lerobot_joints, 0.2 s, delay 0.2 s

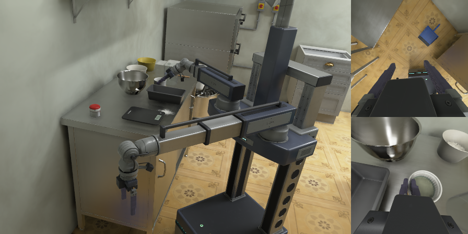R joints 90 35 33 40 -61 -62, 183 -754 965, 56 -48 -67, -63 -77 2, 8. L joints 0 155 187 0 -90 0, 793 169 886, 0 0 -100, 0 -100 0, 80. Torso joints 635. Camera 1117 948 1702, -48 -75 -46, -86 51 8
{"right_j1.pos": 90.2, "right_j2.pos": 35.4, "right_j3.pos": 33.1, "right_j4.pos": 40.2, "right_j5.pos": -61.2, "right_j6.pos": -62.2, "right_grip.pos": 10, "left_j1.pos": 0.0, "left_j2.pos": 155.3, "left_j3.pos": 187.4, "left_j4.pos": 0.0, "left_j5.pos": -90.0, "left_j6.pos": 0.0, "left_grip.pos": 100, "t1.pos": 634.9}

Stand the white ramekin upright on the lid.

{"right_j1.pos": 90.2, "right_j2.pos": 35.5, "right_j3.pos": 33.1, "right_j4.pos": 40.2, "right_j5.pos": -61.3, "right_j6.pos": -62.1, "right_grip.pos": 43, "left_j1.pos": 0.0, "left_j2.pos": 155.3, "left_j3.pos": 187.4, "left_j4.pos": 0.0, "left_j5.pos": -90.0, "left_j6.pos": 0.0, "left_grip.pos": 100, "t1.pos": 634.9}
